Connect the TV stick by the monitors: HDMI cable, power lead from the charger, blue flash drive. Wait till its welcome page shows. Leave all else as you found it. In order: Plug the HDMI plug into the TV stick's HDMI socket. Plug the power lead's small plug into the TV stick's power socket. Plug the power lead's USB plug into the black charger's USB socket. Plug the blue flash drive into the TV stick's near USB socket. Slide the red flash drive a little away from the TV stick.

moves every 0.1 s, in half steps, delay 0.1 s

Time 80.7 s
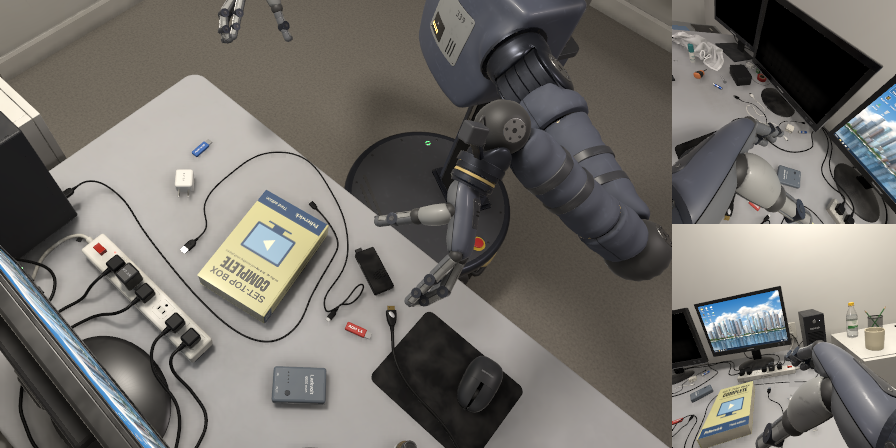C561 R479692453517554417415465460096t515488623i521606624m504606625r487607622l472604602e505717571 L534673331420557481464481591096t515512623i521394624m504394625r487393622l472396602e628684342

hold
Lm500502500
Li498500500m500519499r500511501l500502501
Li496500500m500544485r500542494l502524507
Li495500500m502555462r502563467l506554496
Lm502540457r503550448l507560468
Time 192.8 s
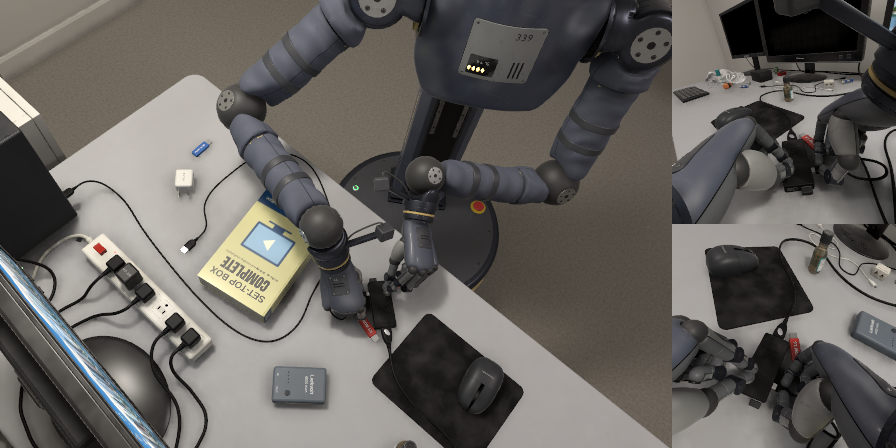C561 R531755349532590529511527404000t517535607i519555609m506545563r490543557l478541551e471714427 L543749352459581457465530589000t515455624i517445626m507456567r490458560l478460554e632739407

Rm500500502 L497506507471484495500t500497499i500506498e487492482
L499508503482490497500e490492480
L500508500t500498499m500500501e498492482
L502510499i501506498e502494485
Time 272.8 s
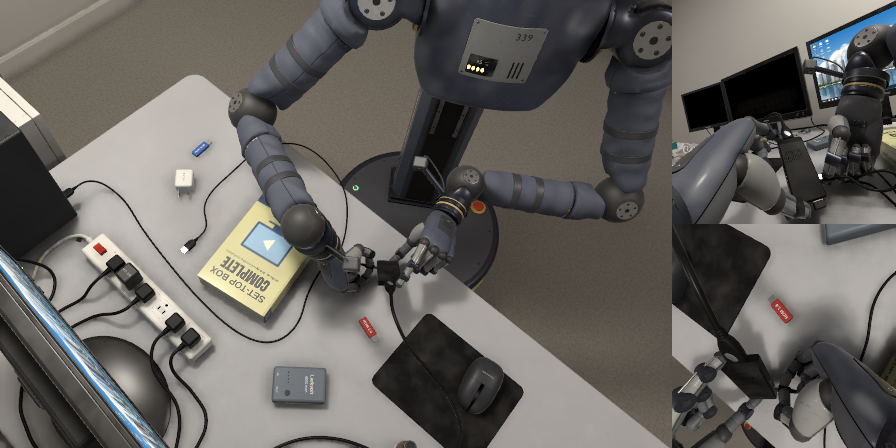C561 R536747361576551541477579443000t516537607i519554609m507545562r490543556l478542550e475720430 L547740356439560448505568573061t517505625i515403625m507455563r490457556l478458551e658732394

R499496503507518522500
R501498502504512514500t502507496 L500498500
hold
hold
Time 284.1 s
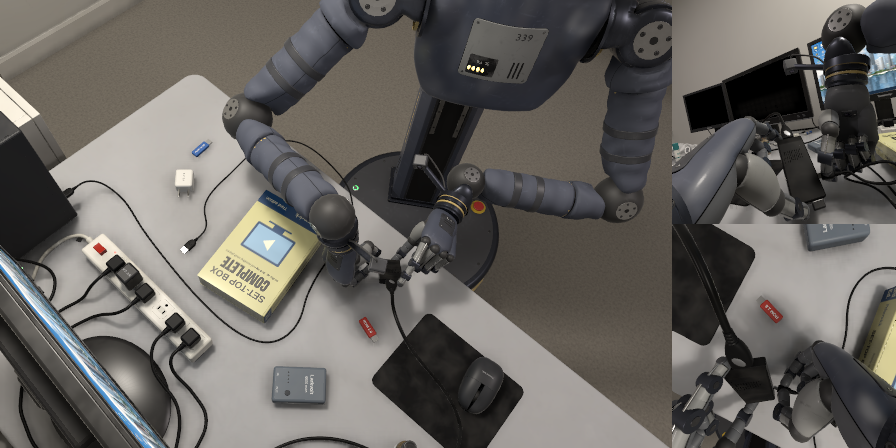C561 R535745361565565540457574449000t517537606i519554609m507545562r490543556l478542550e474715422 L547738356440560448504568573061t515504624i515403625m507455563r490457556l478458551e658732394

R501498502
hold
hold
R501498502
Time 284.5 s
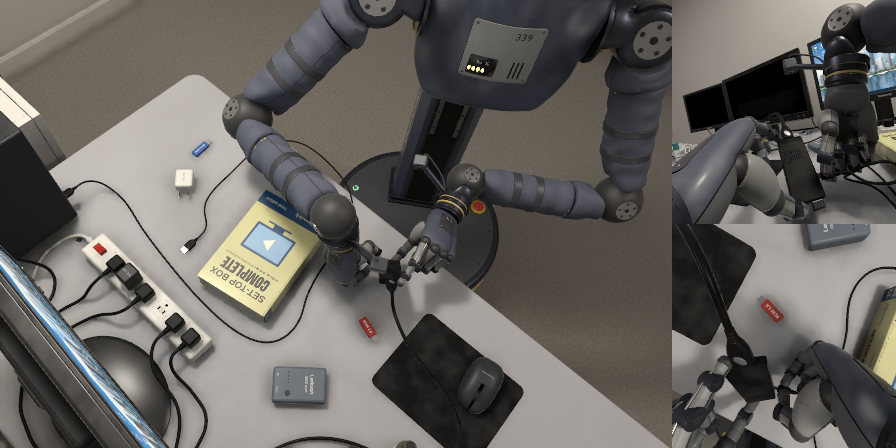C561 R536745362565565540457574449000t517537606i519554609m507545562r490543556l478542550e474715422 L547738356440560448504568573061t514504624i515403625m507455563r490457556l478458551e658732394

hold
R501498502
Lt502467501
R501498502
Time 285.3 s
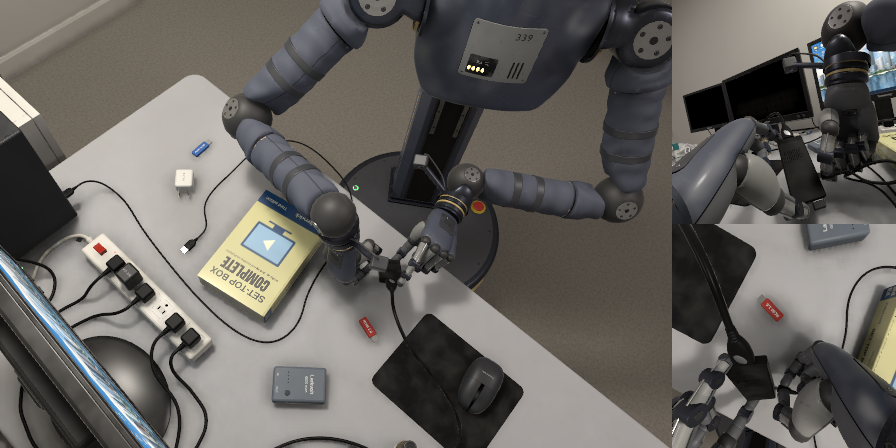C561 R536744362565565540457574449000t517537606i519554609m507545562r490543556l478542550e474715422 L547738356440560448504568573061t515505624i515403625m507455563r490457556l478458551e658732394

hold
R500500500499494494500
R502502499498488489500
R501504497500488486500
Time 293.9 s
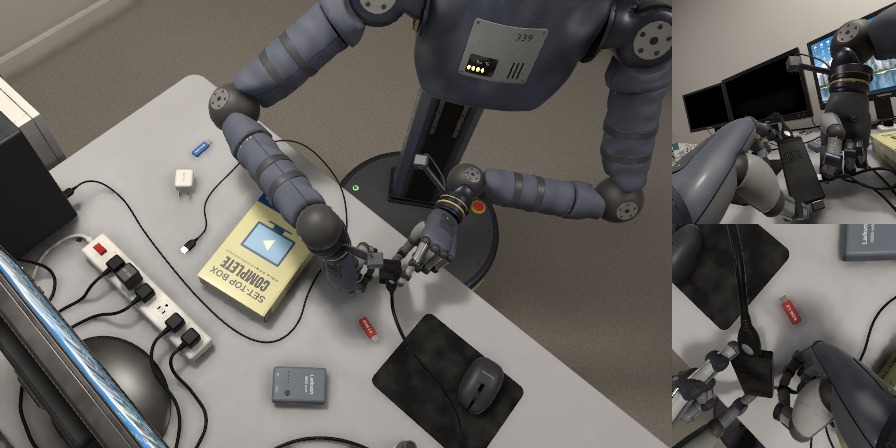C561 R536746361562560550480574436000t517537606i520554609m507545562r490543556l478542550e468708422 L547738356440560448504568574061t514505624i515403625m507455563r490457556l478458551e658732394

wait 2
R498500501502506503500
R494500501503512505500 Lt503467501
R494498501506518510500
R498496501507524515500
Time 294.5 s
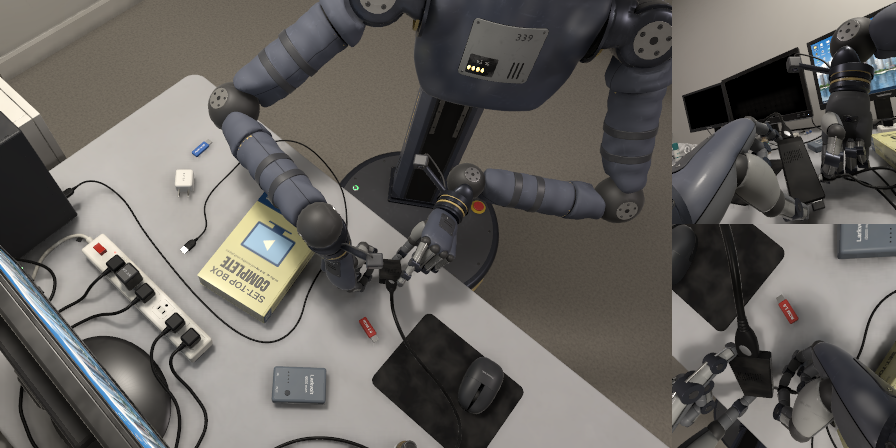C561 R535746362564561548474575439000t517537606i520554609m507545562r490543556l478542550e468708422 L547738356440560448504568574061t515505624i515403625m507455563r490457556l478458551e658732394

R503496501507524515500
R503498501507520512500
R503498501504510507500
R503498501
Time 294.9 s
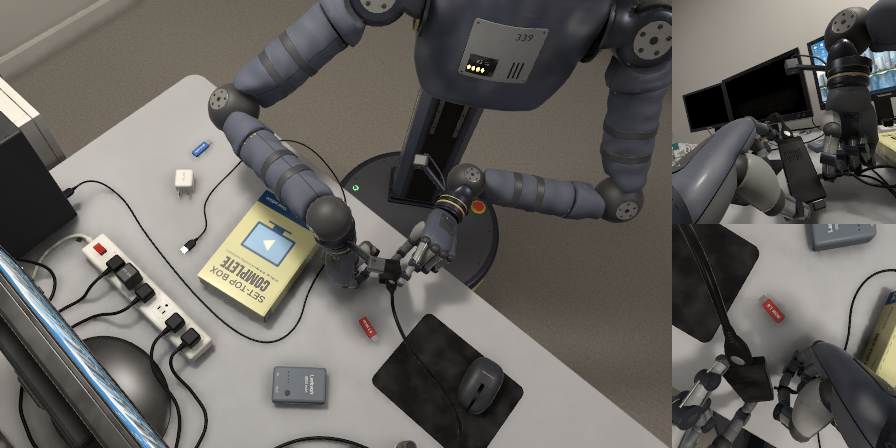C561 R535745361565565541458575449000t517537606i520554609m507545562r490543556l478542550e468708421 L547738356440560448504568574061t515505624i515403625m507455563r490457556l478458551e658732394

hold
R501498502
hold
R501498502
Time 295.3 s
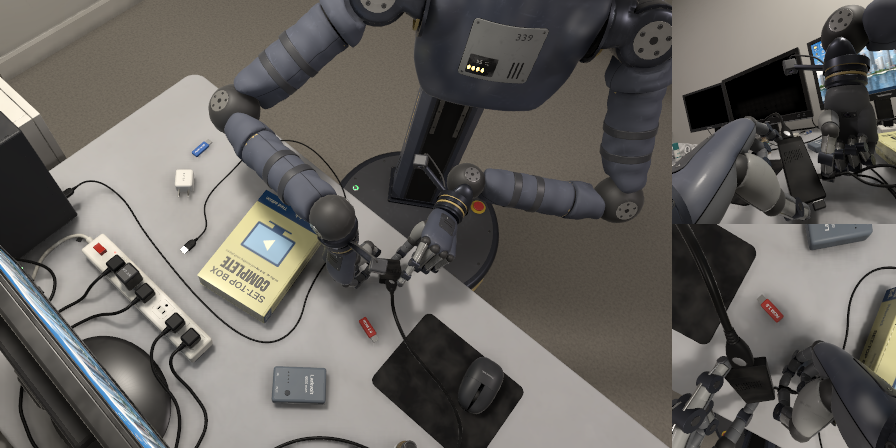C561 R536745362564565541458575449000t517537606i520554609m507545562r490543556l478542550e468707420 L547738356440560448504568574061t515505624i515403625m507455563r490457556l478458551e658732394

hold
R501498502
hold
hold
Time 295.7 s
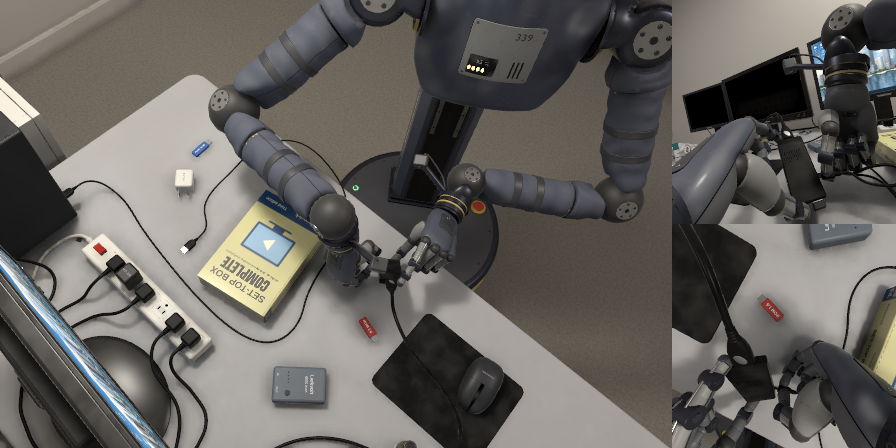C561 R536745362564565541458575449000t517537606i520554609m507545562r490543556l478542550e468707420 L547738356440560448504568574061t515505624i515403625m507455563r490457556l478458551e658732394

hold
R500500500498496497500e503506505
R499502498496494493500
R499502498497494492500
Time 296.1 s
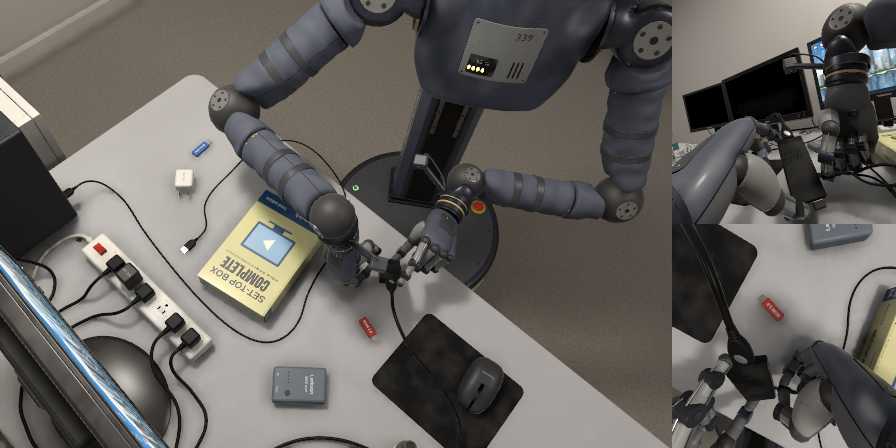C561 R536745362565564541460575447000t517537606i520554609m507545562r490543556l478542550e469708422 L547738356440560448504568574061t515505624i515403625m507455563r490457556l478458551e658732394

R498502501497494492500
R500502500497494495500
R500502500498496497500
R501502502
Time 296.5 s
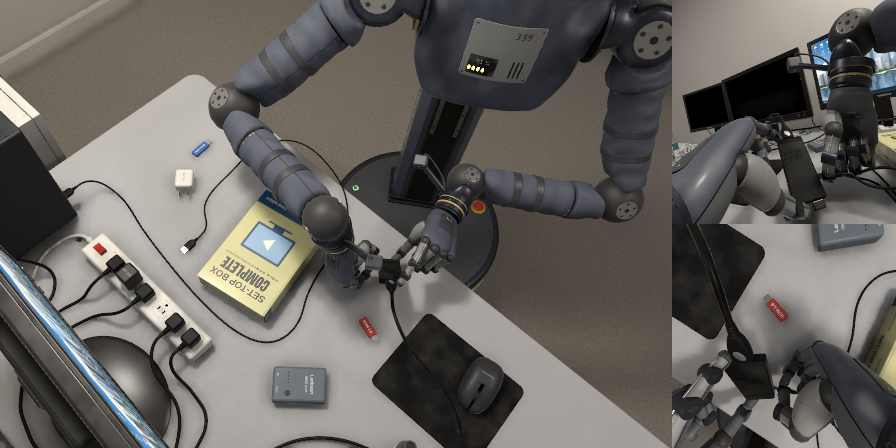C561 R536745362566562543466575444000t517537606i520554609m507545562r490543556l478542550e468708423 L547738356440560448504568574061t515505624i515403625m507455563r490457556l478458551e658732394

hold
Lt500467500i502532500
hold
hold
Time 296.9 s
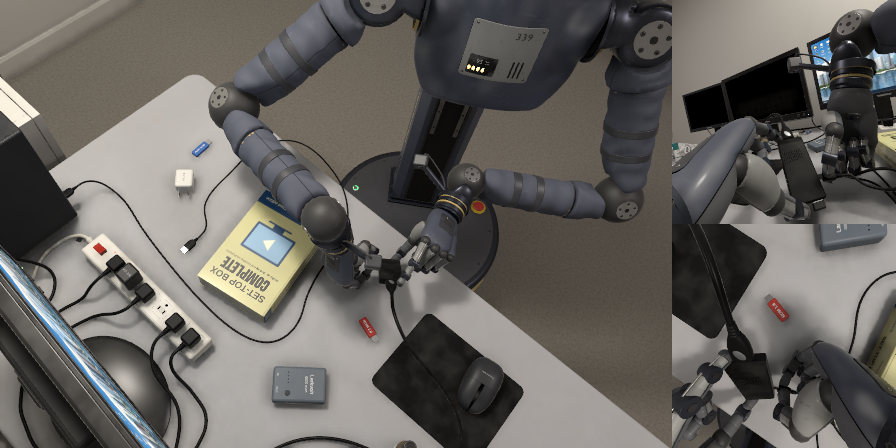C561 R536745362566562543466575444000t517537606i520554609m507545562r490543556l478542550e468708423 L547738356440560448504568574061t515505624i515403625m507455563r490457556l478458551e658732394

R502500499497494495500
R503500498496490490500
R502500496496488490500
R502502496495488492500
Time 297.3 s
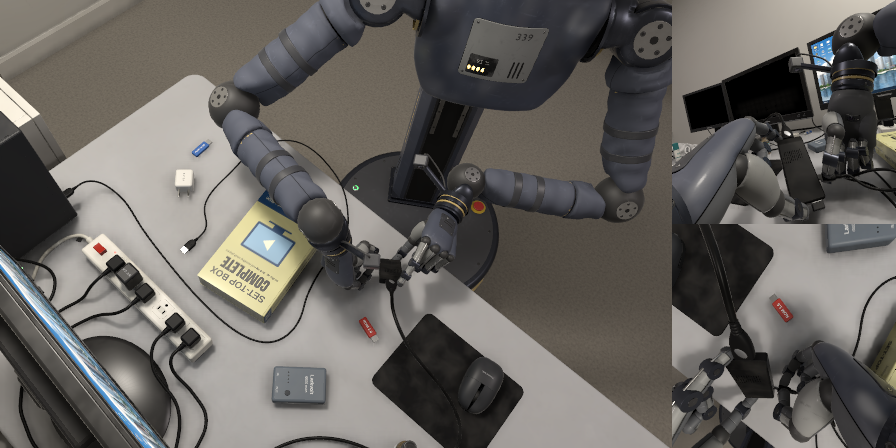C561 R536745362566559546474576440000t517537606i520554609m507545562r490543556l478542550e468709423 L547738356440560448504568574061t514505624i515403625m507455563r490457556l478458551e658732394

R503500498490486499500
R502498499489486505500 Lt503467501
R502498499498488504500t501508496
R503498498511490503500t501507497
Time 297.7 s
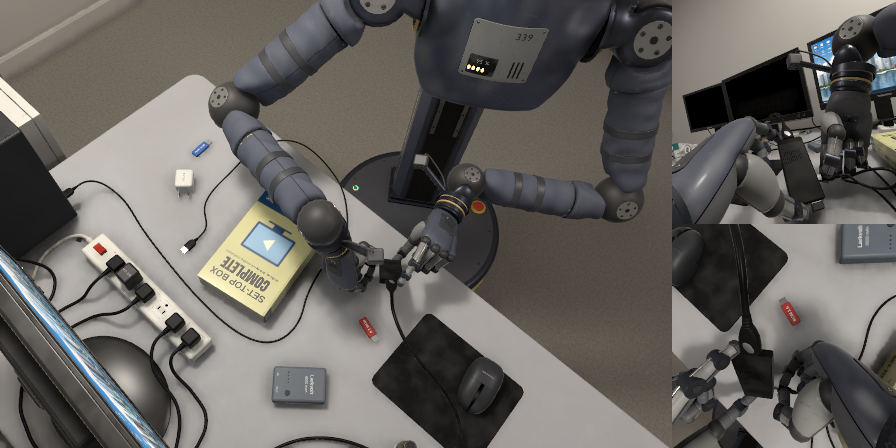C561 R536745361561562549480573434000t517537606i520554609m507545562r490543556l478542550e468708422 L547738356440560448504568574061t514505624i515403625m507455563r490457556l478458551e658731394

R502498496518492503500t501508496
R502500496517492504500t502509496i501490494
R502498499503494505500t503511495i501489493
R501498502490496506500t503512493i502487491
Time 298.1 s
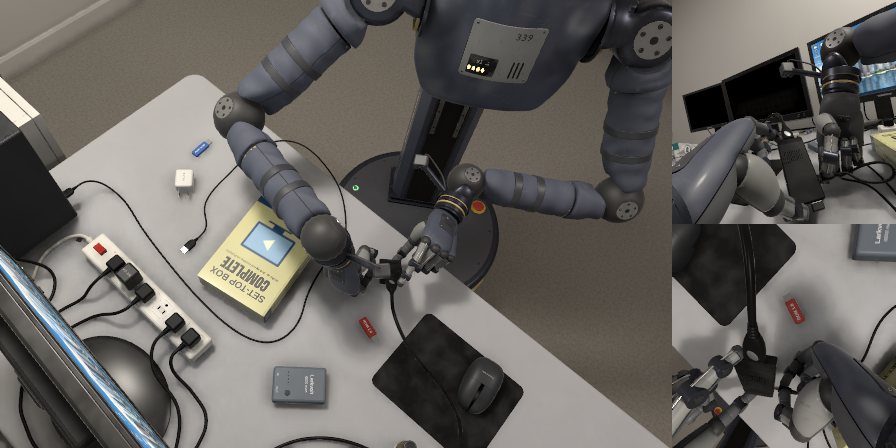C561 R536745361557559558481578440000t516537607i519554609m507545562r490543556l478542550e471708417 L547738356440561448504568574061t514505624i515403625m507455563r490457556l478458551e658732394

R501498502483498506500t503511494i503488492
R501498502482500504500t502508496i502492495
R501498502482500504500i502491494
R503500501485500502500i502492495
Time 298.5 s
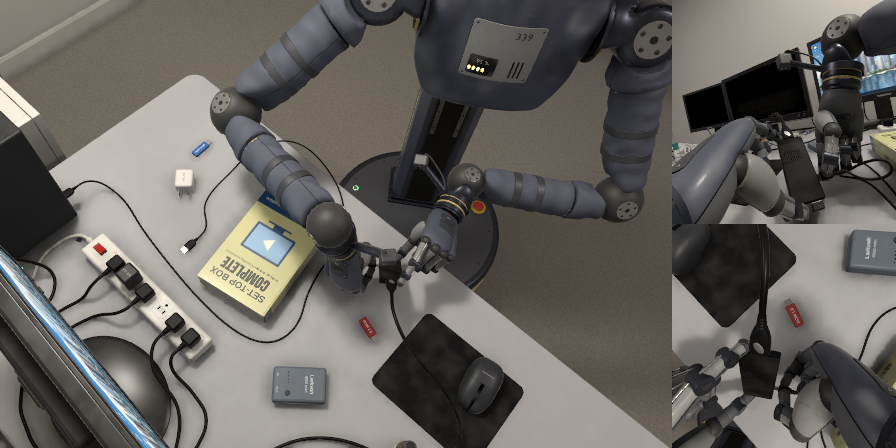C561 R536745361554568550479568430000t516537606i520554609m507545562r490543556l478542550e469707420 L547738356440560448504568574061t514505624i515403625m507455563r490457556l478458551e658731394

R503500501497500499500t502509496i500490494 Lt504467501
R502500499511500498500t502510495i500489493
R502500499516500499500t502511494i499488493
R502500499513498499500t503513493i499488492
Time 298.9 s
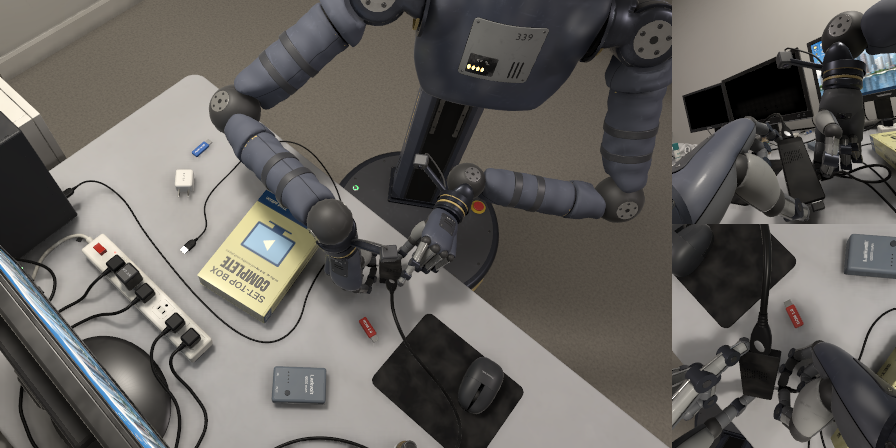C561 R536745361554566552479571433000t516537607i519554609m507545562r490543556l478542550e469707419 L547738356440561448505568574061t515505624i515403625m507455563r490457556l478458551e658731394

R503500501509498499500t503514492i502485490
Ri503486490
Ri503485490
Rt504515491i503485489
hold
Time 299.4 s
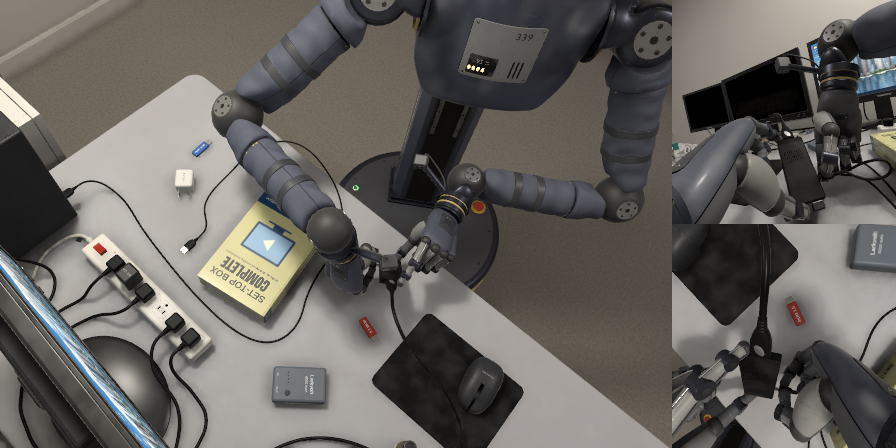C561 R536745361554563555480574435000t516537607i519554609m507545562r490543556l478542550e470708417 L547738356440561448505568574061t515505624i515403625m507455563r490457556l478458551e658731394

R498500501500504500500
R496500500500508500500
R492500503502514503500t503513492i503486490
R493500504503522505500t503509495i502490493
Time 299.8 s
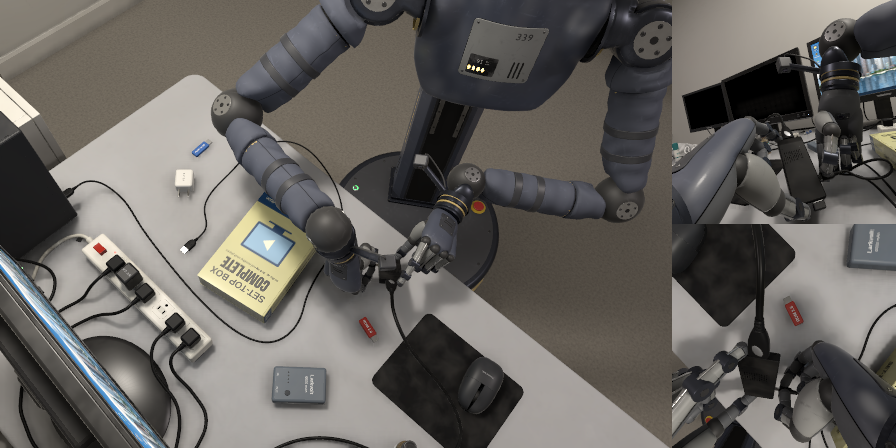C561 R536745361556563553477574436000t516537607i519554609m507545562r490543556l478542550e469707419 L547738356440560448504568574061t516505624i515403625m507455563r490457556l478458551e658732394

R496500505504528507500t503508496i502492494
R498500504505530508500i501492495
R499498503505524508500
R499498503504514507500
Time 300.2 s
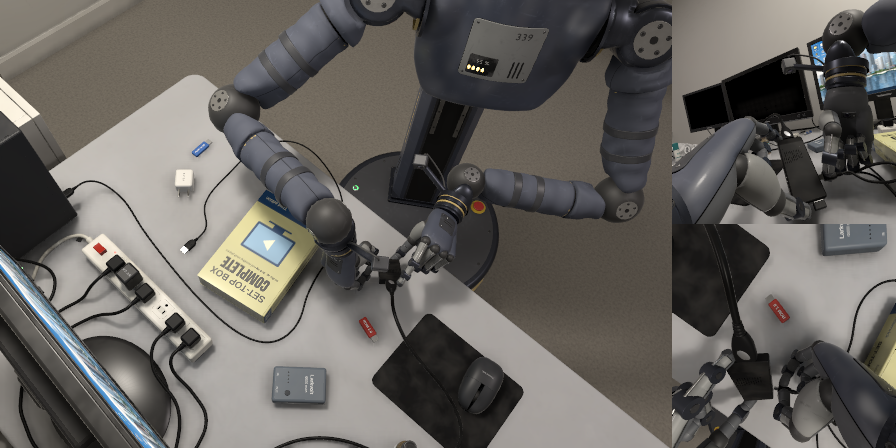C561 R535745361562565544463574444000t517537607i521553609m507545562r490543556l478542550e468707420 L547738356440560448504568574061t516505624i515403625m507455563r490457556l478458551e658732394

R500500500502506503500
Lt500467500
R500500500
hold
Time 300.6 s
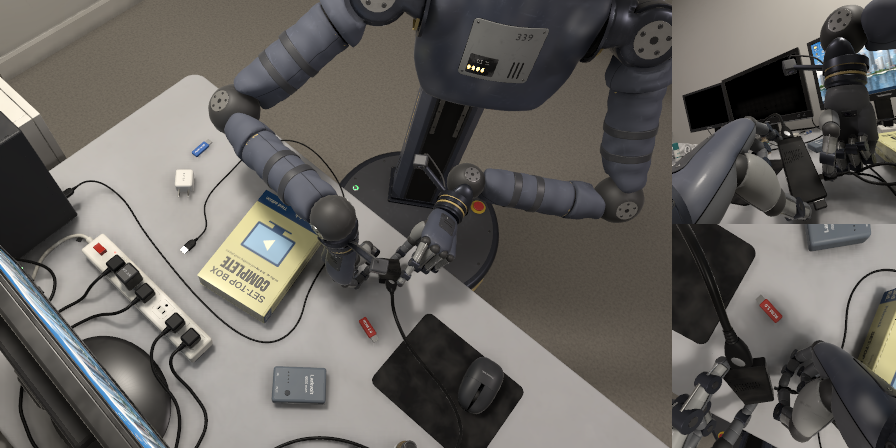C561 R535745361563566541457574448000t517537607i521553609m507545562r490543556l478542550e469707420 L547738356440560448504568574061t516505624i515403625m507455563r490457556l478458551e658732394

hold
hold
hold
Lt499467501
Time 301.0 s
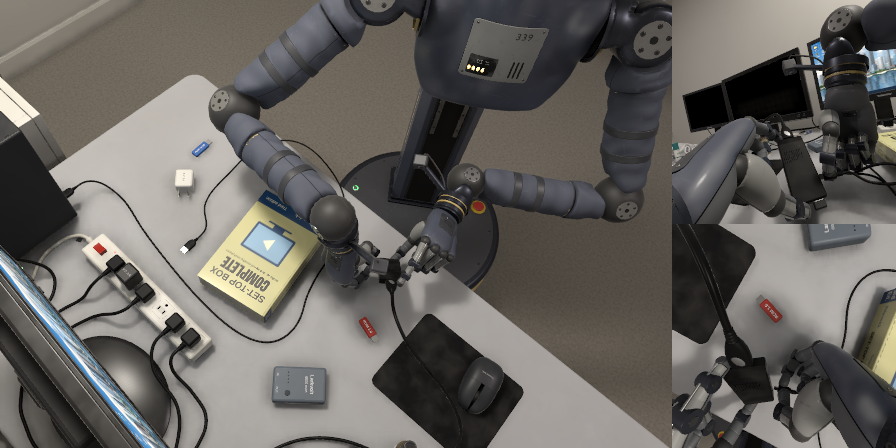C561 R535745362563566542457574448000t517537607i521553609m507545562r490543556l478542550e469707420 L547738356440560448504568574061t516505624i515403625m507455563r490457556l478458551e658732394

hold
hold
hold
hold
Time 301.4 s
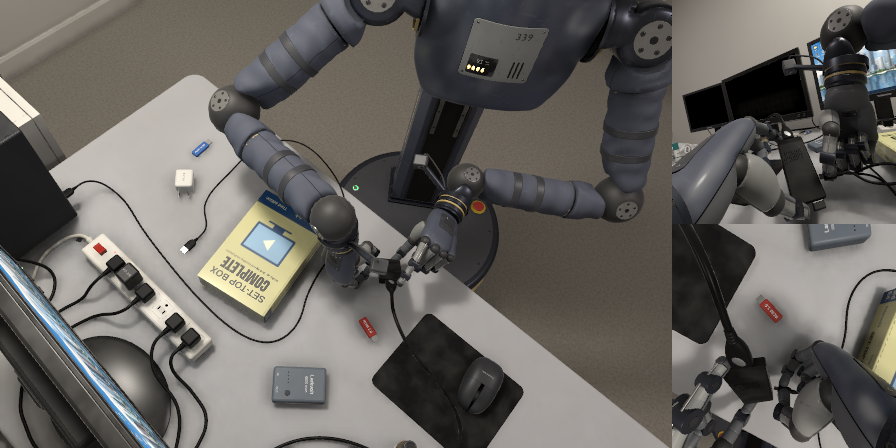C561 R535745361563566542457574448000t517537607i521553609m507545562r490543556l478542550e469707420 L547738356440560448504568574061t515505624i515403625m507455563r490457556l478458551e658732394

hold
hold
hold
hold
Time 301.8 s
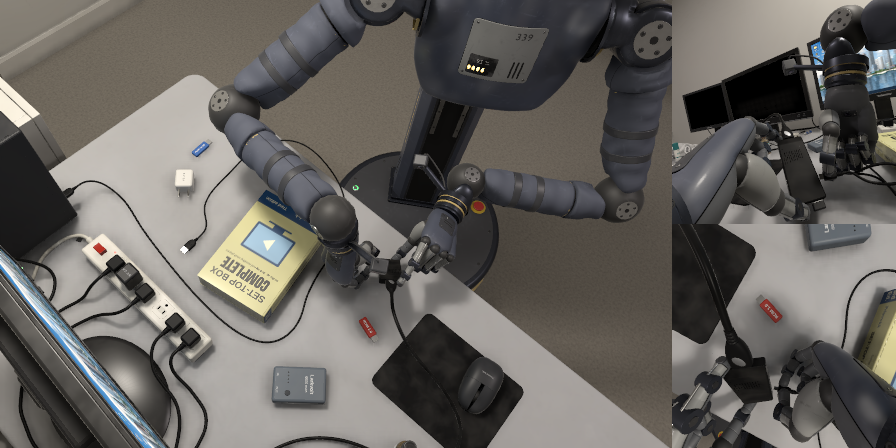C561 R535745362563566542457574448000t517537607i521553609m507545562r490543556l478542550e469707420 L547738356440560448504568574061t515505624i515403625m507455563r490457556l478458551e658732394

hold
hold
hold
hold
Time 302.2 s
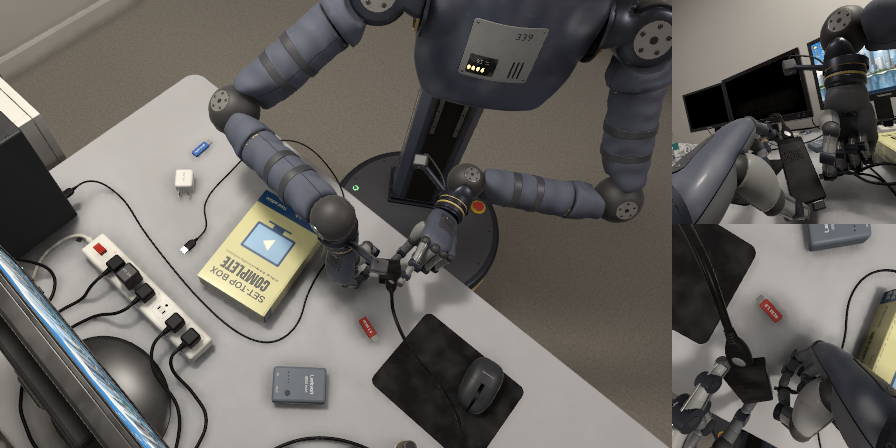C561 R535745362563566542457574448000t517537607i521553609m507545562r490543556l478542550e469707420 L547738356440560448504568574061t515505624i515403625m507455563r490457556l478458551e658732394

hold
hold
R502498499
R503496498499498503500
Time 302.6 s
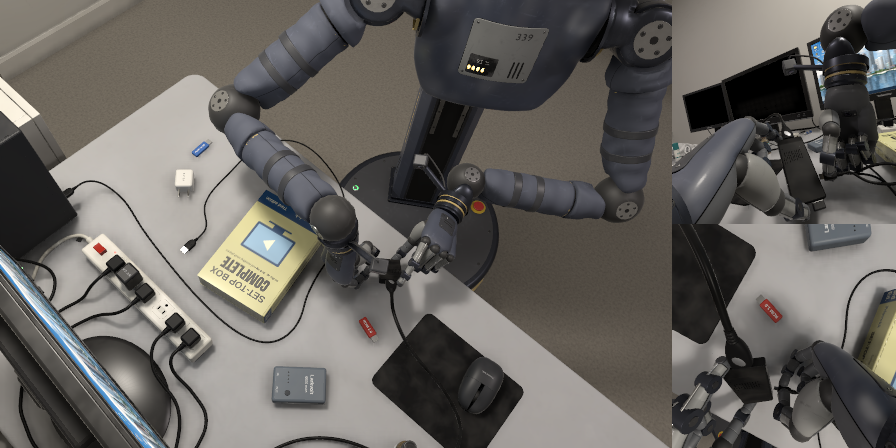C561 R535745361563566542457574448000t517537607i521553609m507545562r490543556l478542550e469707420 L547738356440560448504568574061t515505624i515403625m507455563r490457556l478458551e658732394

hold
hold
R503500501
hold
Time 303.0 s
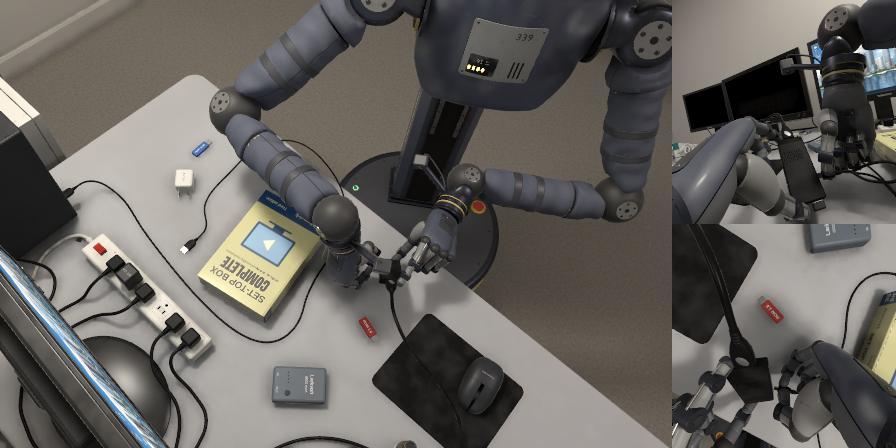C561 R535745361562567542456573448000t517537607i521553609m507545562r490543556l478542550e469707419 L547738356440560448504568574061t515505624i515403625m507455563r490457556l478458551e658732394

R501498502
hold
R501498502
R501498502
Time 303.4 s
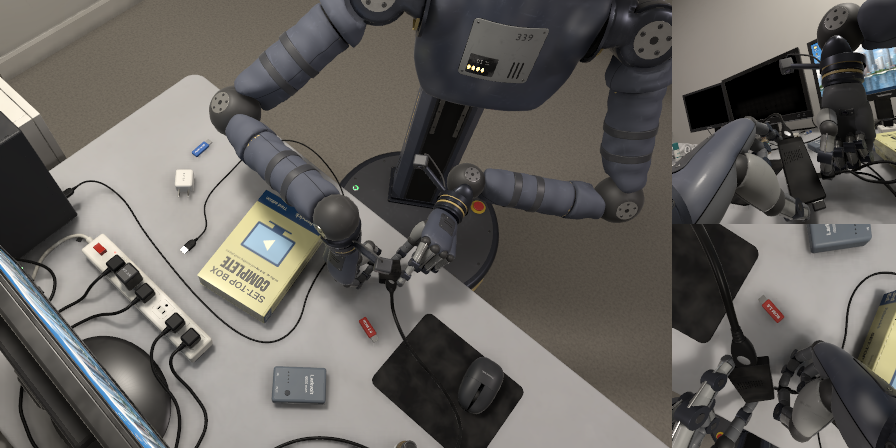C561 R536744361562567542457573448000t517537607i521553609m507545562r490543556l478542550e469707419 L547738356440560448504568574061t515505624i515403625m507455563r490457556l478458551e658732394

hold
hold
hold
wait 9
R500500500500496496500
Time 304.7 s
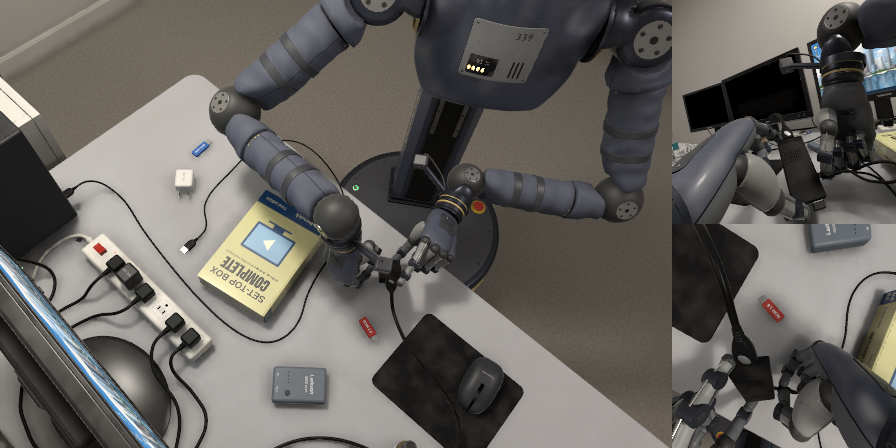C561 R536744362562567542457573448000t517537607i521553609m507545562r490543556l478542550e469707419 L547738356440560448504568574061t515505624i515403625m507455563r490457556l478458551e658732394

R500502500497492492500
R499504498496490493500
R499504498496488493500
R500502500497488492500e502508503
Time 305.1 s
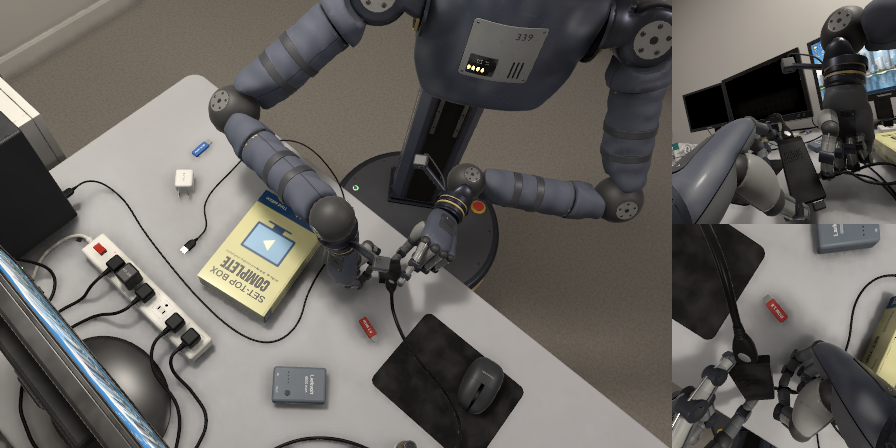C561 R536745361562565544463574444000t517537607i521553609m507545562r490543556l478542550e468707420 L547738356440560448504568574061t515505624i515403625m507455563r490457556l478458551e658732394

R500502500497488492500
R502502499497488495500 Lt503466501i502531500
R502502499498490497500
hold
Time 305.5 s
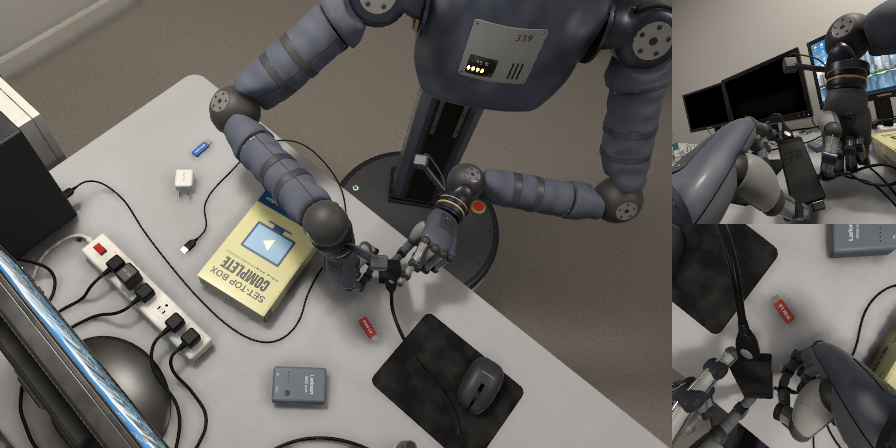C561 R535745361561563549472574439000t517537607i521553609m507545562r490543556l478542550e469708420 L547738356440561448504568574061t514505624i515403625m507455563r490457556l478458551e658732394

hold
R486490511500492500500
R474480523500484500500
R479470534500474500500
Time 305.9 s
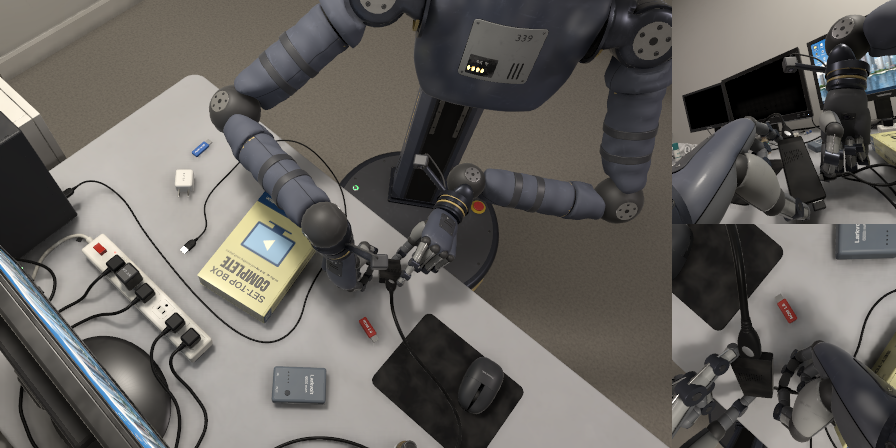C561 R533744363559562552476575438000t517537607i521553609m507545562r490543556l478542550e467706422 L547738356440560448504568574061t516505624i515403625m507455563r490457556l478458551e658732394

R493462542500468500500
R503458546500466500500
R505458546500466500500i500491495
R510460546500466500500t502510495i500490494
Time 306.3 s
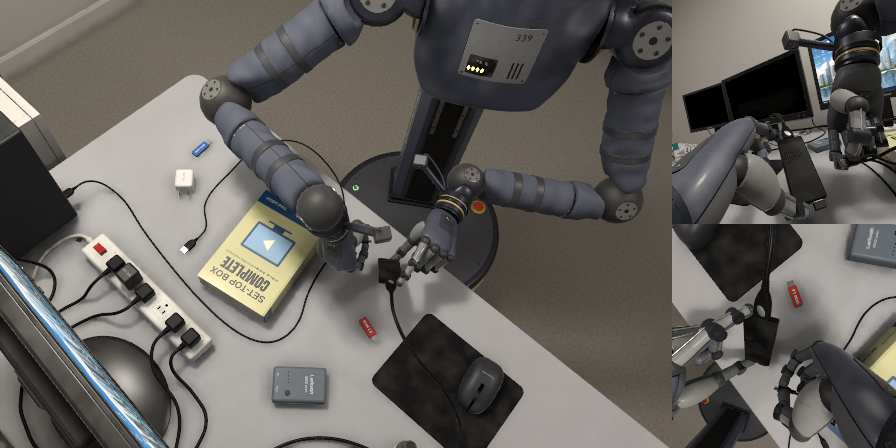C561 R532736373545562564491574434000t517537607i521553609m507545562r490543556l478542550e464702422 L547738356440560448504568574061t516505624i515403625m507455563r490457556l478458551e658732394

R517464546500466500500t501508496i498492495e497484488
R532470544503466501500t502510495i498491494e502482473
R545472542503466501500t503512494i503489492e508480460
R547476541502466499500t503513493i503487491e511482458
